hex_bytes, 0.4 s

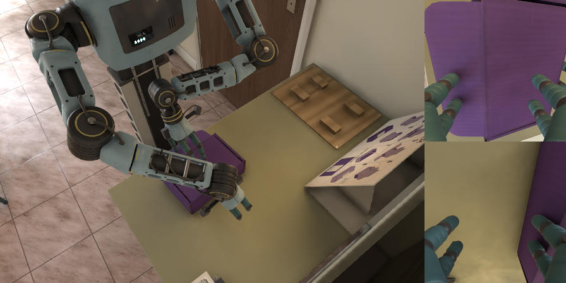R 13 884 381, 10 97 20, -66 -9 74, 88, tips 19 -52 131, 19 52 131, -19 52 131, -19 -52 131. L -114 852 528, 22 94 -26, 61 -34 -72, 88, tips 19 52 131, 19 -52 131, -19 -52 131, -19 52 131. Base. Camera 938, -4 83 55, 100 5 0

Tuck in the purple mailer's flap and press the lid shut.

7F880480580080080034F8008008008008008008008008008008008008019038766AB7FD7F34F38008008008007F87EE80080E800800800800800800800
